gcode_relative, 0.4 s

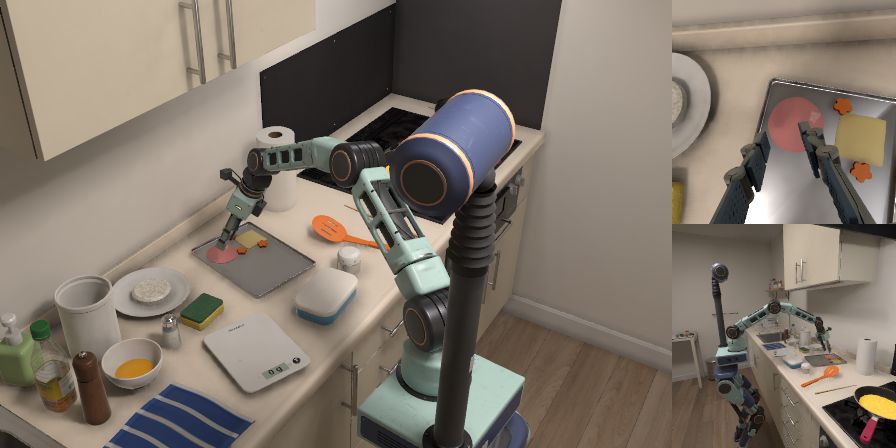R 756 -149 75, 42 14 -90, 33 -95 0, 40. Base. Camera -474 977 1194, 51 -66 -55, -79 -61 0

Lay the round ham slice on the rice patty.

G91 G1 X17.9 Y6.2 Z-36.8 A0.1 B0.1 C-2.3 S40.3
